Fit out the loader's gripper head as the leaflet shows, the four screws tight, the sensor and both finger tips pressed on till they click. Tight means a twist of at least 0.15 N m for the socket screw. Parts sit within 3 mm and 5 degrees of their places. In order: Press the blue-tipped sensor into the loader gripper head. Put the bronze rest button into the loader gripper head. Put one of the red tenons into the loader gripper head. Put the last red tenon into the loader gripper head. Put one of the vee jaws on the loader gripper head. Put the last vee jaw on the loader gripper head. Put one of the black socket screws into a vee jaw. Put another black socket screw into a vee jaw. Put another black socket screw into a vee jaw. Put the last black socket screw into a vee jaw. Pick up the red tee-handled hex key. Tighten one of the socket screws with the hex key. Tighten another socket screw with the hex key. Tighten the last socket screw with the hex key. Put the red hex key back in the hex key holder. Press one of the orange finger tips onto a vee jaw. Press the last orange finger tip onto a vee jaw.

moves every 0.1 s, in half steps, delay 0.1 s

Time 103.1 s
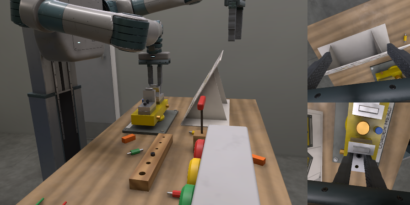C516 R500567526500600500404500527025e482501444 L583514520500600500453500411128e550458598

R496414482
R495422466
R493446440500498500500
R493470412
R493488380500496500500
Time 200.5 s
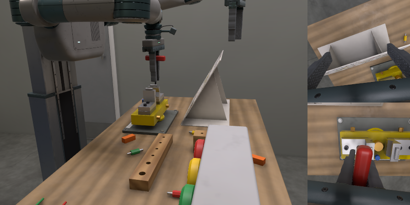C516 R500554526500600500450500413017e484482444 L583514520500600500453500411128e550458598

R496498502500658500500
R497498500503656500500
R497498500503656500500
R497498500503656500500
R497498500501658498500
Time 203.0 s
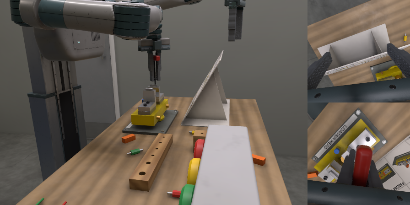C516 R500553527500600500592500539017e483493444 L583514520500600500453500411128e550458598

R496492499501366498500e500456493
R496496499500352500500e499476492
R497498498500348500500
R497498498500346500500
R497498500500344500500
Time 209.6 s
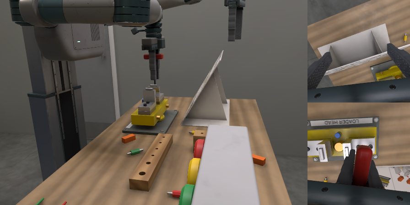C516 R500553527499600500536500593017e484484444 L583514521500600500453500411128e550458598

R497498500500344500500
R497498500500344500500
R497498498500344500500
R497498498500344500500
R497498498500344500500
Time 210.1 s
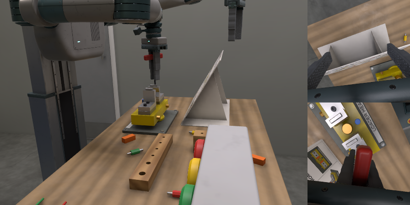C516 R500553527500600500429500571017e484482444 L583514521500600500453500411128e550458598

R497498500500344500500
R497498500500344500500
R497498500500344500500
R498498499500344500500
R497498498500342500500e498492496
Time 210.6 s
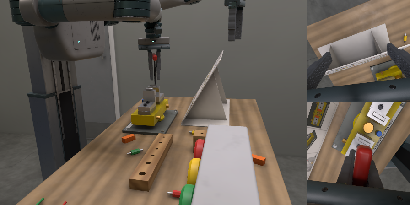C516 R500553527500600500401500483017e484481444 L583514521500600500453500411128e550458598

R497498498500342500500
R497498498500344500500
R497500500500344500500
R497498500500344500500
R497498500500344500500
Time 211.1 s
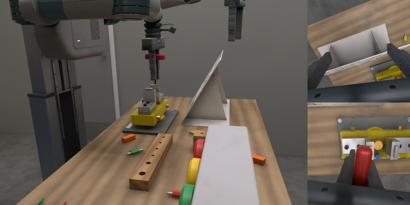C516 R500553527500600500467500406017e484479444 L583514520500600500453500412128e550457599

R497498500500344500500
R498498499500344500500
R498498499500346500500
R498502499500386500500
R497508500501440498500
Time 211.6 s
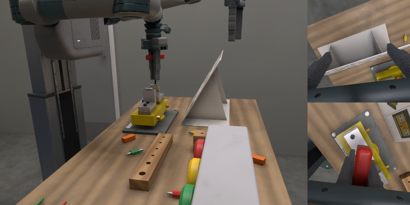C516 R500553527500600500566500424017e484478444 L583514521500600500453500411128e550457599

R497510500501516498500
R496508499501580498500e498506496
R496504499500624500500e500504500
R497502500500646500500
R497500500500654500500
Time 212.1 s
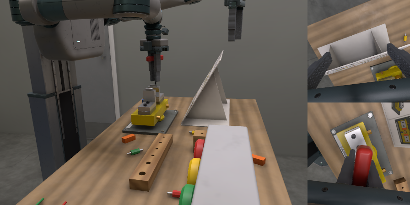C516 R500555527500600500560500420017e484479444 L583514521500600500453500411128e550458598

R497500500500656500500
R496500499501656498500
R496500499501656498500
R496500499501656498500
R497500500502658501500
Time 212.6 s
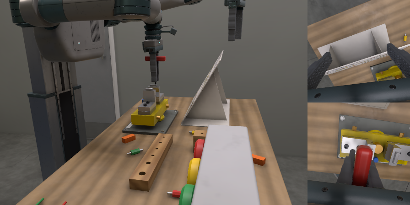C516 R500555527501600499461500408017e484480444 L583514521500600500453500411128e550458598

R497500500502658501500
R497500500502658501500
R496500502501656498500
R496498502501656498500
R496498502501656498500
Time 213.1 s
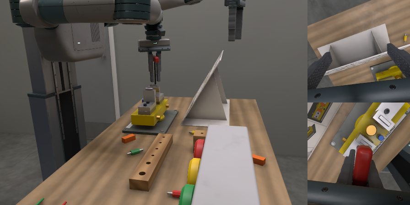C516 R500555526500600499401500490017e484483444 L583514520500600500453500411128e550458598

R497498500501658498500
R497498500501658498500
R497498500501658498500
R497498500501656498500
R497498500501656498500
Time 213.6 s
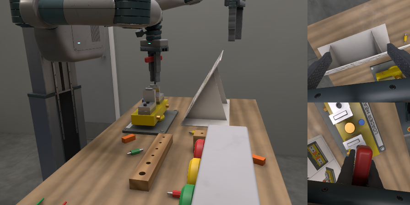C516 R500555527500600499443501582017e484486444 L583514521500600500453500411128e550458598

R497498500501656498500
R497498500503658500500
R497498500503658500500
R497498500500658500500
R497498500500656500500
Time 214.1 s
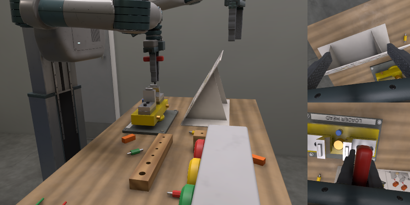C516 R500555527500600500544500590017e484489444 L583514521500600500453500411128e550458598

R497498500500626500500
R497498500500582500500
hold
hold
hold
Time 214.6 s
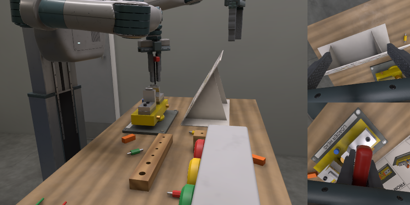C516 R500555527500600499594500534017e484492445 L583514521500600500453500411128e550458598

hold
R497498500503498500500
R497492500503492500500
R497484500503478500500
R497482500500440500500
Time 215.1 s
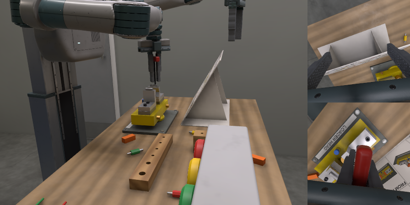C516 R500555527500600500594500535017e483492444 L583514520500600500453500411128e550458598

R497486500500398500500
R496492499500366500500
R496496499500352500500
R497498498501346498500
R497498498501346498500
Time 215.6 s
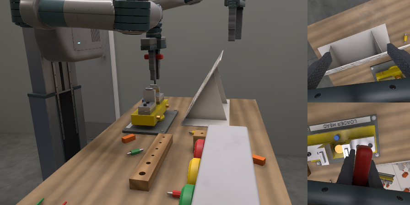C516 R500553527500600500546500589017e484489444 L583514521500600500453500411128e550458598

R497498498500344500500
R497498500500344500500
R497498500500344500500
R497498500500344500500
R497498498500344500500
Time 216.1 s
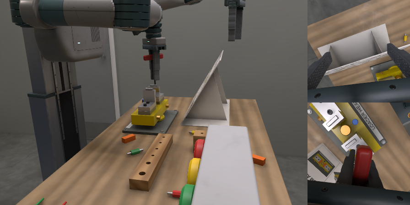C516 R500553527500600500437500578017e484487444 L583514521500600500453500411128e550458598

R497498498500344500500
R497498498500344500500
R497498500500344500500
R497498500500344500500
R497498500500342500500
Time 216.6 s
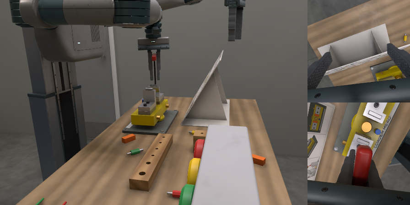C516 R500553527500600500400500494017e484485444 L583514521500600500453500411128e550458598

R497498500500342500500
R497498498500344500500e498486496
R497498498500344500500
R497498498500344500500
R497500500500344500500
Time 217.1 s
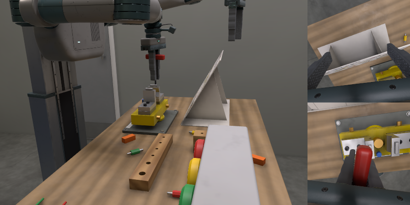C516 R500553527500600500457500410017e484483444 L583514520500600500453500411128e550458598

R497498500500344500500
R497498500500344500500
R498498499500344500500
R498500499500346500500
R498502499500386500500
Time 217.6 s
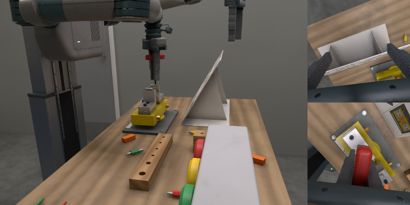C516 R500553527500600500565500424017e484481444 L583514521500600500453500411128e550458598

R497508500500440497500
R497508500500516497500
R496508499501580498500
R497504500500624500500
R497504500501646498500
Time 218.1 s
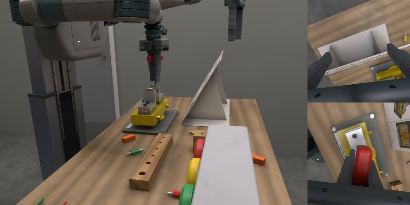C516 R500554527500600500560499420017e484482444 L583514520500600500453500411128e550458598

R497504500500654500500
R497504500501656498500e498512496
R497502500503658500500
R497498500503658500500
R497498500501658498500
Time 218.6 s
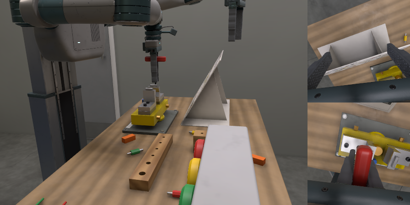C516 R500555527500600499471499404017e484484444 L583514521500600500454500411128e550458598

R497498500501656498500
R497498500500656500500
R497498500503656500500
R497498500503658500500
R496498502501658498500
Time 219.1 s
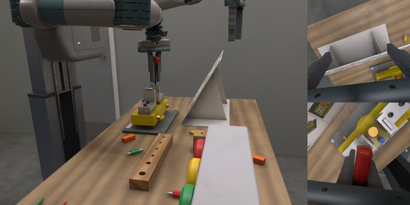C516 R500555526500600499401500489017e484487444 L583514521500600500453500411128e550458598

R496498502501658498500
R496498502501656498500
R497498500501656498500
R497498500501656498500
R497498500501658498500e497516498
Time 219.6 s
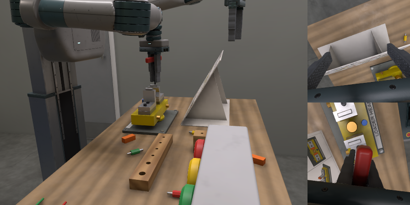C516 R500555527500600499434501575017e484490445 L583514521500600500453500411128e550458598

R497498500501658498500
R497498500501658498500
R497498500503656500500
R497498500503656500500
R497498500502656501500
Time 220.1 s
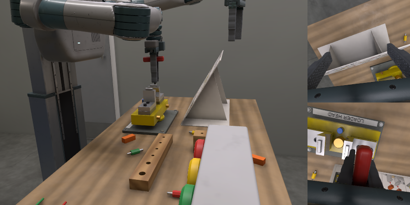C516 R500555527500600500534500594017e483493445 L583514521500600500453500411128e550458598

R497498500500656500500
R497498500500628500500
R497498500500582500500
hold
hold
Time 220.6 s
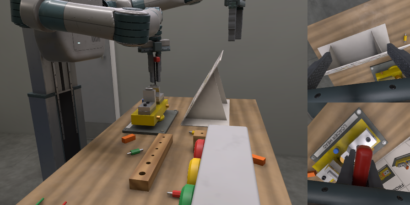C516 R500555527500600499593500537017e483497445 L583514521500600500453500411128e550458598

hold
hold
R496496502
R496490502501492498500
R496484502501478498500
R497482500503438500500
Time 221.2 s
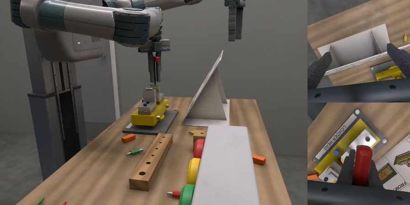C516 R500555527500600499594500535017e483497445 L583514520500600500453500411128e550458598

R497486500502398501500
R497492498500366500500
R497496498500350500500
R497498498500344500500
R497498498500342500500
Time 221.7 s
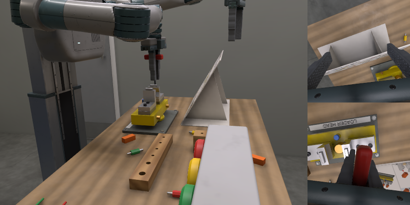C516 R500553527500600500545500589017e483494445 L583514521500600500453500411128e550458598

R496498499500342500500
R497498500500342500500
R497498500500342500500
R498498499502342501500
R497498498502342501500e500482497
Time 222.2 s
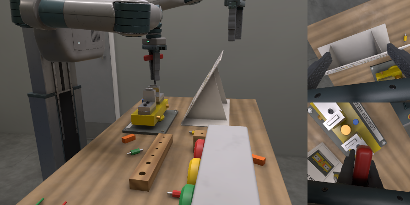C516 R500553527500600499444500583017e484491445 L583514521500600500453500411128e550458598

R497500498502342501500
R497500498501342498500
R497498500501342498500
R497498500501342498500
R497498500500342500500
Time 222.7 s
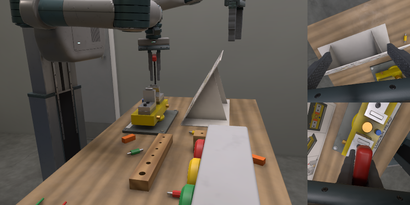C516 R500553527500600500400500490017e484488444 L583514521500600500453500411128e550458598

R497498498500342500500
R497498498500342500500
R498498499500340500500
R497498500500348500500
R497500500500388500500
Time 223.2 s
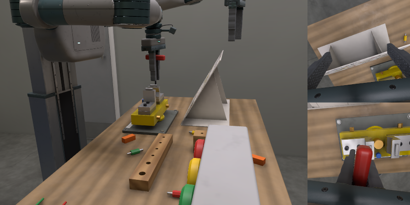C516 R500553527500600500461500408017e484485444 L583514521500600500453500411128e550458598

R497502500
R496506499500478500500
R497508498498510499500
R497506498498554499500
R497506498500598500500
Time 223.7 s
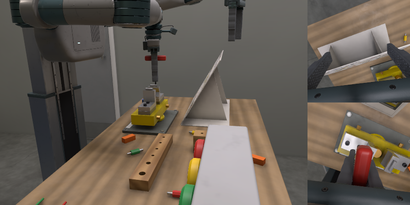C516 R500554527500600500489500401017e484485444 L583514521500600500453500411128e550458598

R497506498500632500500
R497506498500648500500
R496506499500654500500
R496506499500656500500
R496506499500658500500e499516502
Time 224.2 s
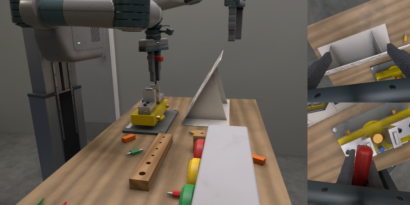C516 R500554527501600500413500450017e484488444 L583514521500600500453500411128e550458598

R496506499502658501500
R496506499502658501500
R494506501502658501500
R494506501502658501500
R496506502500650500500
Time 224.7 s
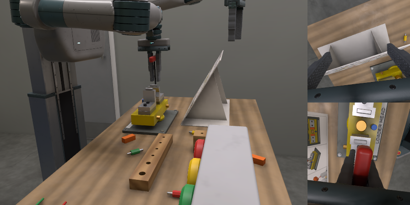C516 R500554526500600500414500551017e484490444 L583514520500600500453500411128e550458598

R496506502500612500500
hold
hold
hold
hold
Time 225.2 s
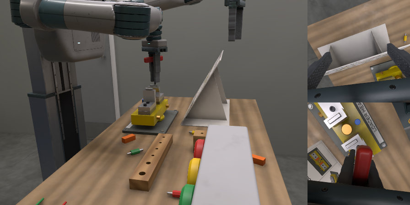C516 R500555527500600499447500585017e484493445 L583514521500600500453500411128e550458598

hold
R497500500501548498500
R497500500501588498500
R497500500501586498500
R497500500500558500500
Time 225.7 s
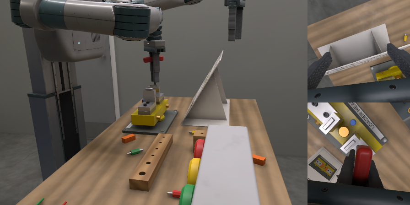C516 R500555527500600500475500597017e483494445 L583514521500600500453500411128e550458598

hold
hold
hold
hold
R496496499501496498500
R496494499501488498500
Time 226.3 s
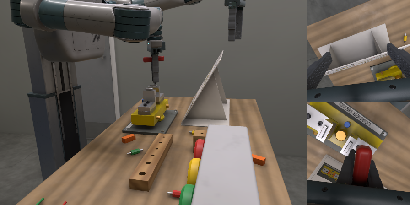C516 R500555527499600500485500599017e483494445 L583514521500600500453500411128e550458598

R497488500501482498500
R497482500500474500500
R499478502500452500500
R499484502500426500500
R498488503500396500500
